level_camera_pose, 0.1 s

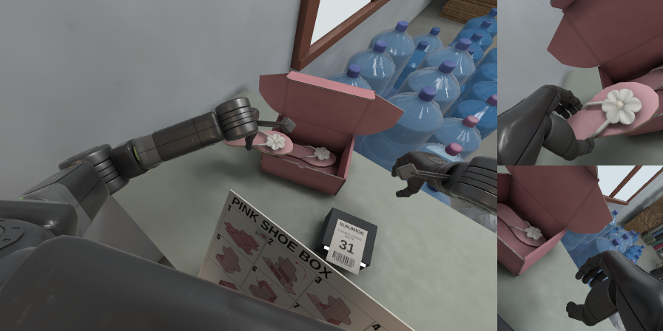R 370 504 284, 0 100 4, 21 -4 98, 41, tips 15 19 124, 21 74 125, 4 75 125, -13 75 122, -27 77 109. L 4 517 438, 0 100 6, -11 6 -99, 49, tips 15 -17 125, 21 -81 126, 4 -80 125, -13 -82 121, -28 -76 110. Base. Head 17 56. Camera 667, 0 83 55, 100 0 0
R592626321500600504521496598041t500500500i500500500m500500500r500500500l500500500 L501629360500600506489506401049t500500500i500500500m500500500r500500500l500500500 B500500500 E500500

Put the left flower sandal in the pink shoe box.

R592626321500600504521496598040m500499500 L515629360500600504481504402034t501470492i499519497m501511497r500502500
